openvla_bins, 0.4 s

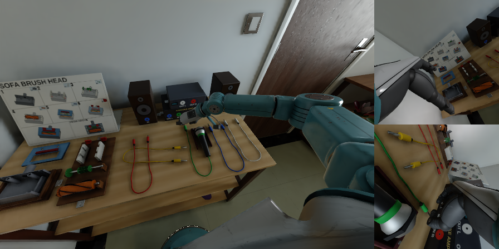R -2 -5 659, -8 26 96, -99 12 -11, 12, tips 17 28 106, 18 66 108, 6 44 74. L -478 22 133, 0 68 73, 39 67 -62, 96, tips 15 12 123, 21 -106 124, 4 -106 125. Base. Head -23 47. Camera 531, 0 -68 -73

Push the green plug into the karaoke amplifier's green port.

124 141 149 128 119 119 33 128 128 128 128 128 128 128 128 128 128 128 128 128 128 128 255 128 128 128 128 128 128 128 128 128 128 128 128 128 128
